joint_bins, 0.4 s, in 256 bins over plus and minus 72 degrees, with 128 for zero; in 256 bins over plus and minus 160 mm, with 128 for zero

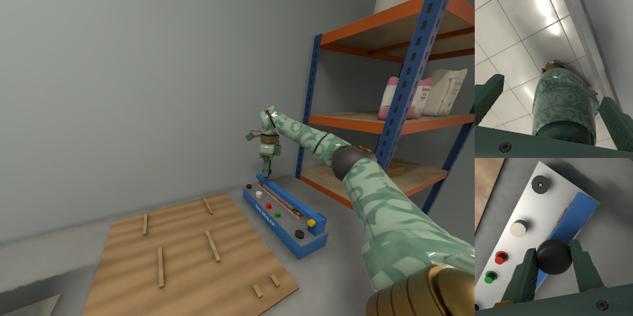R joints 127 68 -92 64 -141 135 101, 543 -569 148, 1 0 -100, 42 -91 0, 36. L joints 56 97 -29 144 141 -114 117, 331 350 63, -7 -1 -100, 49 -87 -3, 110. Torso joints 152. Base. Head -46 20. Camera 222 -67 423, 65 -67 -35, -72 -70 0

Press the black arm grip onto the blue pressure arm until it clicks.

126 131 129 131 129 126 130 0 128 128 128 128 128 128 128 255 128 128 128 128 128 128
